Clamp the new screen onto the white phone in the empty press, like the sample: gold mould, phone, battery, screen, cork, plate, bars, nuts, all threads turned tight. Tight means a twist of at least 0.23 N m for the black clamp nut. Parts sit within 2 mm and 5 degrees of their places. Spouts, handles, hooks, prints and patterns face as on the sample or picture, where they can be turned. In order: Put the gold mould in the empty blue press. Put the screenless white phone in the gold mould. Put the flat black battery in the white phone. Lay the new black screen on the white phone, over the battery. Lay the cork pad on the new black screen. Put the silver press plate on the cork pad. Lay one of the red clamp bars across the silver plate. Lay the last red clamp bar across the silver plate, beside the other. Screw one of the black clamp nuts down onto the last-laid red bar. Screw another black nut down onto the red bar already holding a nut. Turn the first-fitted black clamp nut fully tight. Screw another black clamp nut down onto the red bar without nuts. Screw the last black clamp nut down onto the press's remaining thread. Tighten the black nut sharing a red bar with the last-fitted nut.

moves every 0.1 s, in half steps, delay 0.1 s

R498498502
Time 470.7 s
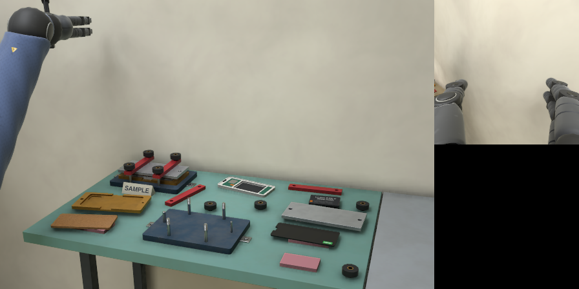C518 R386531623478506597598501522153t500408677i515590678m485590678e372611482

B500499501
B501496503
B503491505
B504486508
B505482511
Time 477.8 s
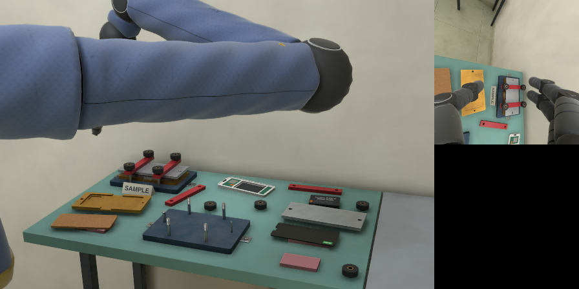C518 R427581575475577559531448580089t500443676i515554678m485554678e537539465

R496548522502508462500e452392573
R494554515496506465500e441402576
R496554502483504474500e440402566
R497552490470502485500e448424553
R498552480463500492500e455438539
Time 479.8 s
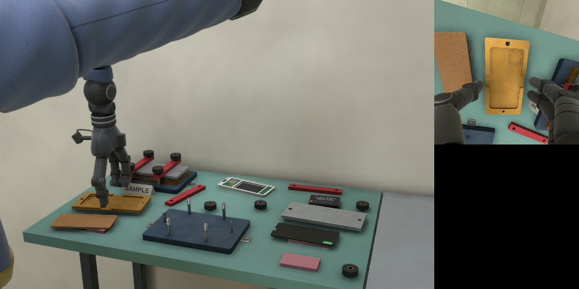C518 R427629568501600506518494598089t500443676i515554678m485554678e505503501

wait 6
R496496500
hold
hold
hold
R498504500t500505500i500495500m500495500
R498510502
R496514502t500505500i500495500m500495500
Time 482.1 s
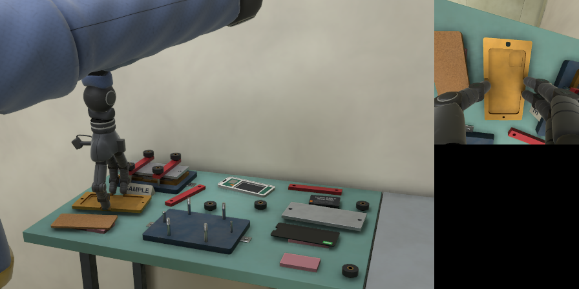C518 R427633568501600506518494598065t500457677i515543678m485544678e504506502

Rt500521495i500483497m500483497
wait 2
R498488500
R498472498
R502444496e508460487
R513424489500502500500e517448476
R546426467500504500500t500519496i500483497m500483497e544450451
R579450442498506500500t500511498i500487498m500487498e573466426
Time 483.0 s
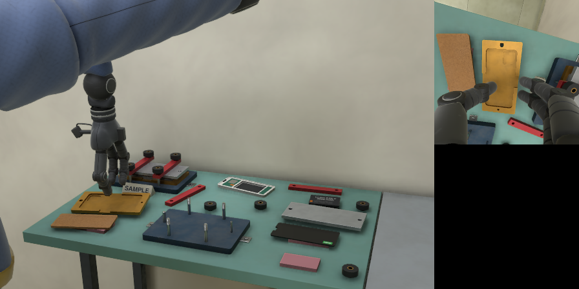C518 R428623567501600506519494598035t500473673i515531676m485531676e506499499

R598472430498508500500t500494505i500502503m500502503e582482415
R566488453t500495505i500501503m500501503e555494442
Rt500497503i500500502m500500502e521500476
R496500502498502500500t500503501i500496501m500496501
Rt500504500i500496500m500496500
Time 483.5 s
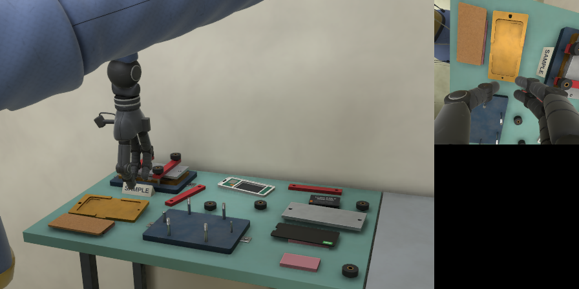C518 R445616555501600506523494597028t500475676i515525678m485525678e520494484

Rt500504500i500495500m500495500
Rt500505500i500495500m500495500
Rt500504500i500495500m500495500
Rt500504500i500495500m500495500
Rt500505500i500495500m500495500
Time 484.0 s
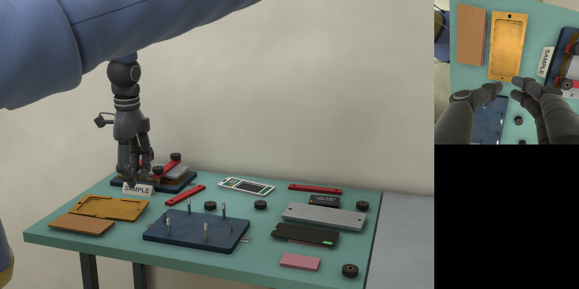C518 R445616556501600506524494597015t500481676i515519678m485519678e520494484

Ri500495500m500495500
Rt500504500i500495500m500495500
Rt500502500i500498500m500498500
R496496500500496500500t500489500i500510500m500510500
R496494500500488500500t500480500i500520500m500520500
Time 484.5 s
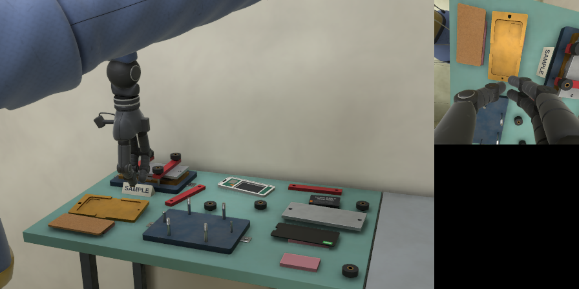C518 R445616556501600506524494597001t500488676i515511678m485511678e520494484

R492494501500476500500t500474500i500525500m500525500
R488496503498462500500t500474500i500527500m500527500
R482498502496446500500t500482500e489488509
R477502504496434500500e485484512
R475504503496426500500e480484516
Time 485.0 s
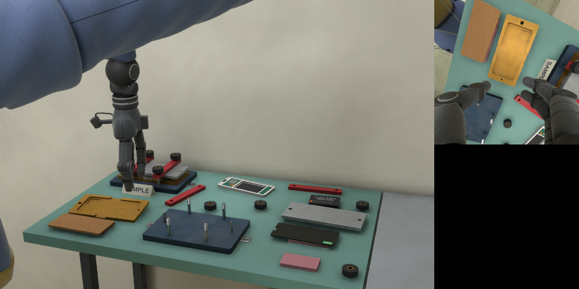C518 R443616556500600505502495600062t500457677i515541678m485541678e518492485

R475504503498424500500i500502500e478488518
R475504503498422500500e474484519
R477506504498424498500e472482521
R476506501496422498500e469482523
R475506503496422498500e469484523
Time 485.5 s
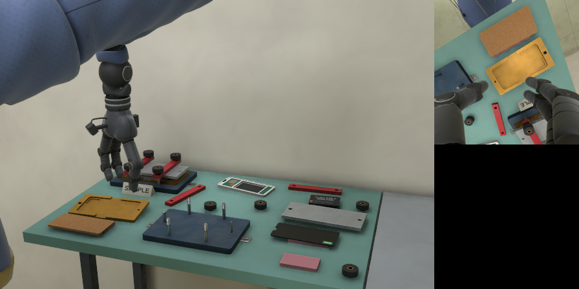C518 R437617557499600501433498574074t500451677i515548678m485547678e512487490

R477508504498424498500e468478521
R477510504498424498500
R478510502500422496500
R477510504500422496500
R480512502500422498500e466480518
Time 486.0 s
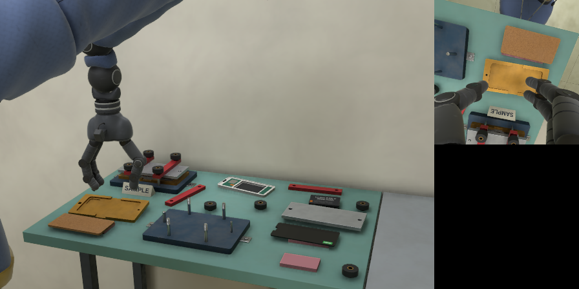C518 R431620558501600499401501512074t500451677i515548678m485547678e502481496

R482516502500424498500e464480518
R484516500500424496500
R484518500502422496500
R488516501502424498500
R490518499502428498500e481488508
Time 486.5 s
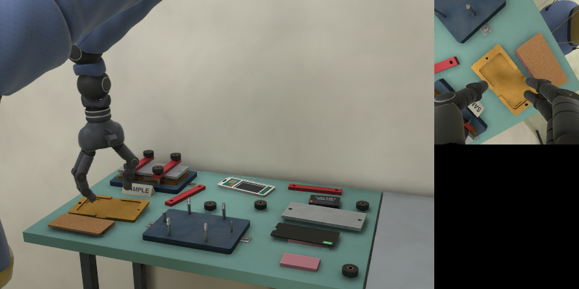C518 R427625558504600502417504444074t500451677i515548678m485547678e493476501

R494516499502436498500e483488506
R496514500502446498500e492492503
R496510500502458500500e498498500
R498506498502470500500
R498504498500480500500
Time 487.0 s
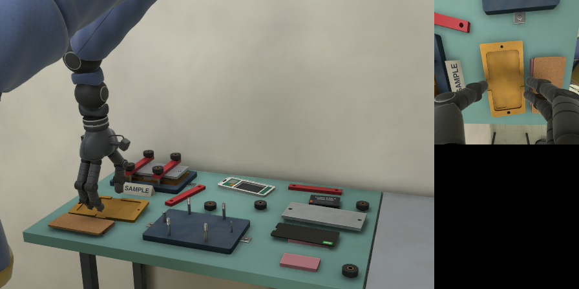C518 R426629558503600506459506409074t500451677i515548678m485547678e489473502

R498502500500486500500
R498500500500492500500
R498498500500496500500
hold
hold
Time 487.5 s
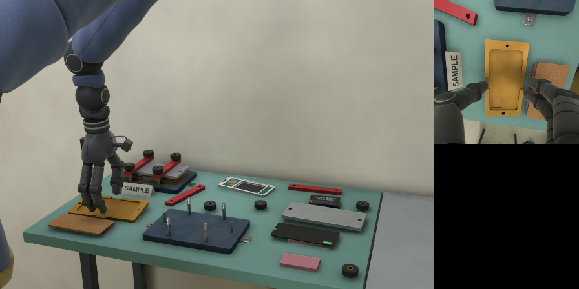C518 R425630558503600506470507405074t500451677i515548678m485547678e488472502

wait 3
R498504500502500500500
R498510500
R498514500e508520505
R498512500502500498500e516530504
R498510500e522534500
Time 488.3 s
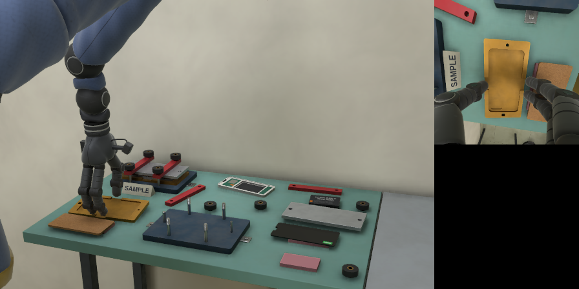C518 R425632558502600507470507405074t500451677i515548678m485547678e489474503

R498508498e520532500
Re514520500
hold
Rm500501500
hold
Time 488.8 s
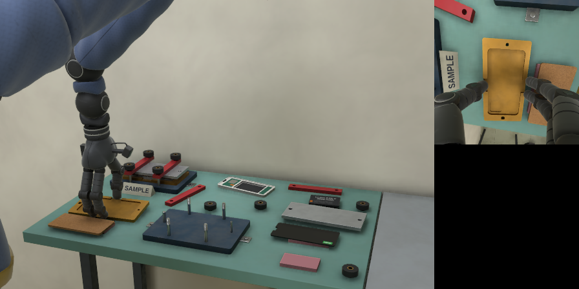C518 R426634558503600508470508405074t500451677i515548678m485547678e493480503

hold
Rt500505500i500495500m500495500
hold
Rt500505500i500500499m500500499
Rt500505500i500501500m500501500
Rt500503500i500497500m500497500
Rt500505499i500494500m500494500
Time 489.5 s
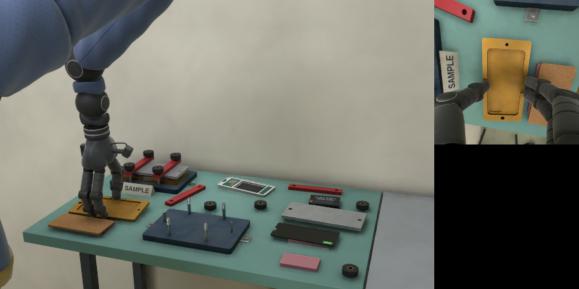C518 R426634558503600508470508405070t500455677i515547678m485547678e492480503

hold
Rt500506499
Ri500496499m500496499
Rt500506499
Rt500507499i500495499m500495499
Rt500508499
hold
Rt500510498i500493499m500493499
R498498500
R498496500t500511498i500492499m500492499
R498492500
R498484500t500513498i500490499m500490499
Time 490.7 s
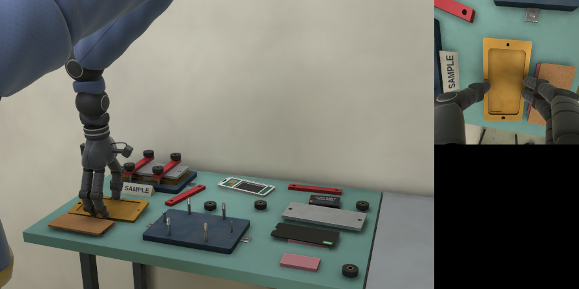C518 R426634558503600508470508405065t500456676i515543678m485543678e492480503

R498476500
R507460495t500514497i500489498m500489498
R519440488498500500500t500515497i500488498m500488498
R543436477496500502500
R571450462496502502500t500517497i500487498m500487498e555460436
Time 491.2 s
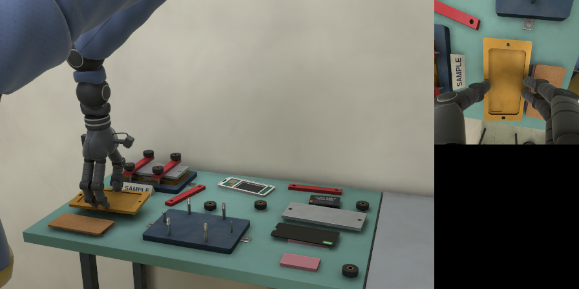C518 R427628558503600508470508405065t500456676i515543678m485543678e494474499

R590468452494504503500e564470429
R597478446494504503500
R596484448494502501500
R596486448492502501500e560488428
R596486450492502501500e554488428
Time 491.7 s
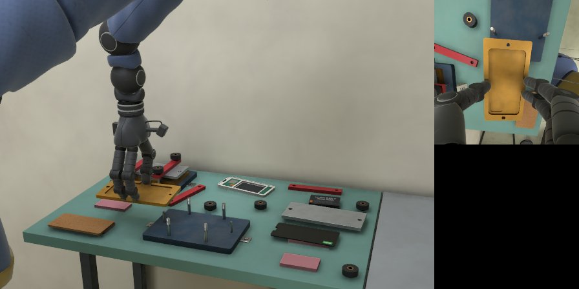C518 R450618545501600503468503405065t500457676i515544678m485544678e511466480

R592486450494502501500e550490429
R586490453494502501500e546492433
R573494460494502501500e534496447
R556500470496502500500e527502461
R543502477496502500500e519504472
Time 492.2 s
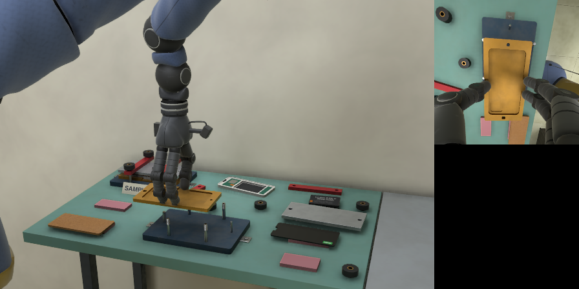C518 R475616533498600497467497406065t500457676i515544678m485544678e524463462

R530506483e518514482
R519508490e522524486
R511510493e523532491
R506508497e521534492
R502506498e517530496
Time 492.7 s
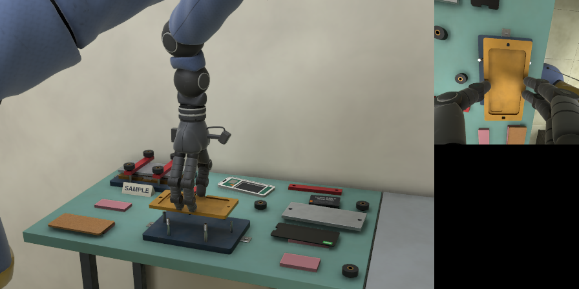C518 R483618528498600496466495406065t500457676i515544678m485544678e529467456

R498502502
hold
R496498500
hold
hold
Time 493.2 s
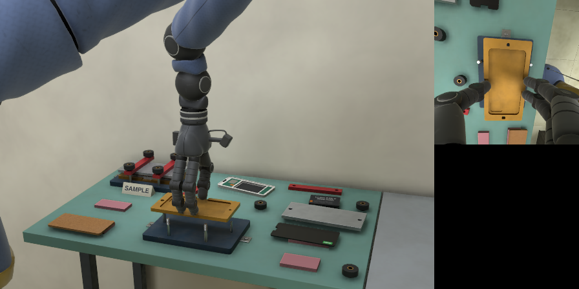C518 R484620528498600496466495406065t500457676i515544678m485544678e531470455

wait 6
R500498502498500500500
R501500506
R499504506
R498508502
R498508500
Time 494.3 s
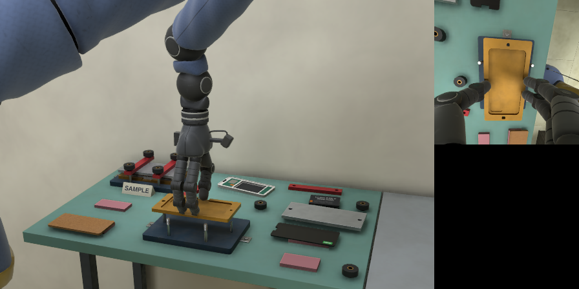C518 R484620529498600495466494406065t500457676i515544678m485544678e531471457

R498506500
R496506500
R496508500
R498508500
R498506500
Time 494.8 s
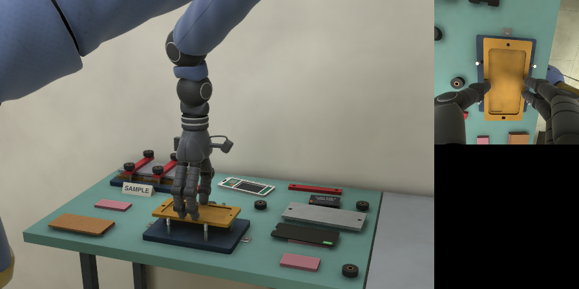C518 R484623529498600495466494406065t500457676i515544678m485544678e531473458

R498504500
R496502500
R496504500
R498506500
R498508500
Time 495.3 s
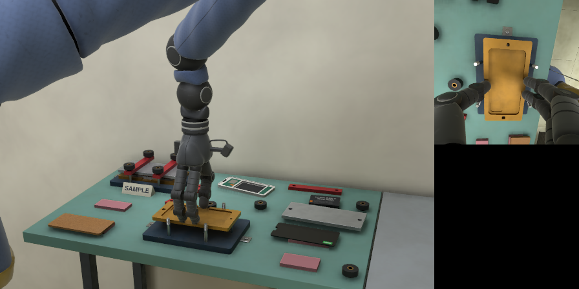C518 R484626529498600495466494406065t500457676i515543678m485543678e532475458

R498508502
R498508502
R498506500
R496506500
R496508500
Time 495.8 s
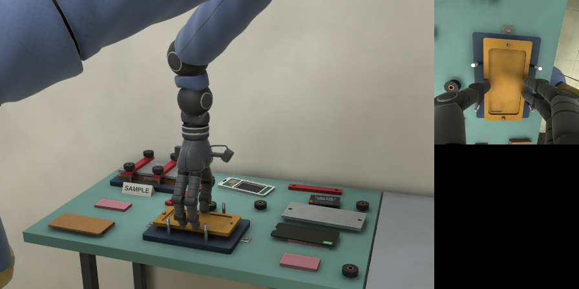C518 R484629529498600495466494406065t500457676i515543678m485544678e532477459

R498508500e500508504
R498506500e500508504
R498504500e502508502
R498502500e504508500
R498500500e502506500
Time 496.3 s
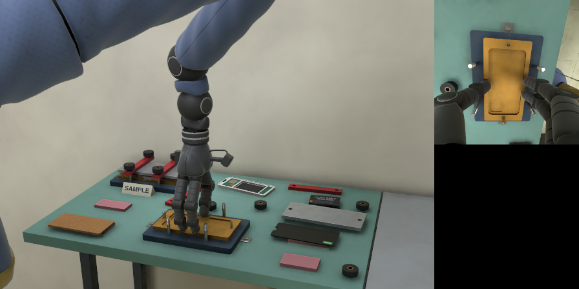C518 R484631529498600495466494406065t500457676i515543678m485544678e532479460

Re502504498
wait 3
R498498500t500515497i500488498m500488498
Rt500507499i500494499m500494499
Rt500499500i500500499m500500499
Rt500496500i500502500m500502500
Rt500496500i500503500m500503500
R496498502t500496500
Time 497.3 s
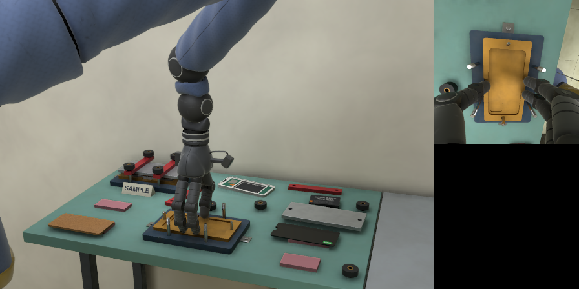C518 R484632529498600495466495406067t500455676i515544678m485544678e532479460

Rt500497500i500501500m500501500
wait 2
R498498500t500498501
R498492500
R498480500
R500458504t500501500
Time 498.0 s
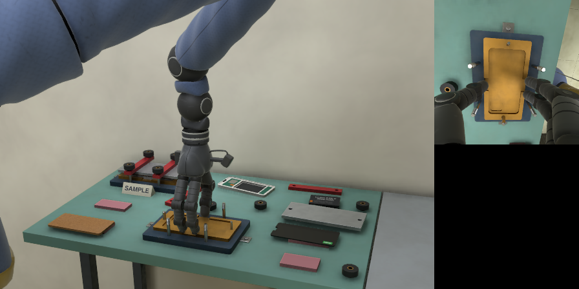C518 R484631529498600495466495406073t500451677i515546678m485546678e532479460

R503434512e494458481
R516432538500504500500e487460494
R536456578502508500500e482486520
R550486608502510498500e479516546
R557508619502510498500e475532560
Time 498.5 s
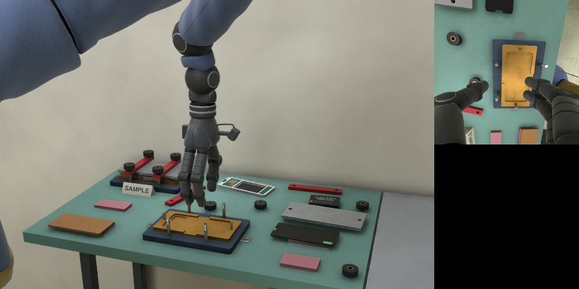C518 R489618540498600496462496408072t500452677i515546678m485546678e529471459

R555516621502510498500e473538565
R553518619504510496500e470544569
R553518617504510496500e466548571
R553520617504510496500e462552572
R550520608504510496500e464558566
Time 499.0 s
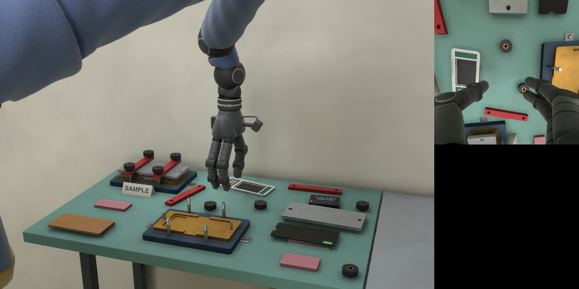C518 R505623572498600497454496412072t500452677i515546678m485546678e521480477

R544522595505508494500e476574556
R534524572504506496500e483574544
R523526549504506496500
R513522530
R504518517
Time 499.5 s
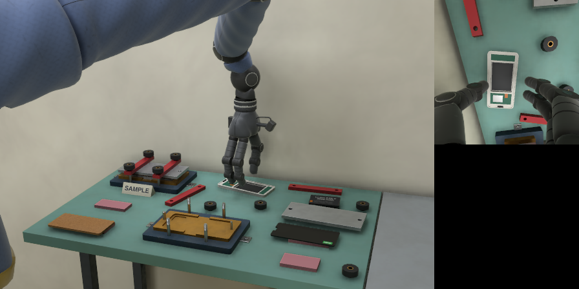C518 R514629592499600499448499415072t500452677i515546678m485546678e514495490

R501512508
R498506502
R498504500
R498500500500502500500
hold
